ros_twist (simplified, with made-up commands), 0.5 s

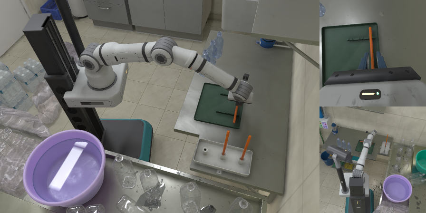R 789 -104 834, 13 48 -87, 97 -24 2, 23. Camera 526 -988 1892, -10 62 -78, 99 7 -8

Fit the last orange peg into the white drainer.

twist: {linear: {x: 0.000, y: 0.007, z: -0.009}, angular: {x: 0.01, y: 0.02, z: 0.00}}
gripper: {position: 0.023}
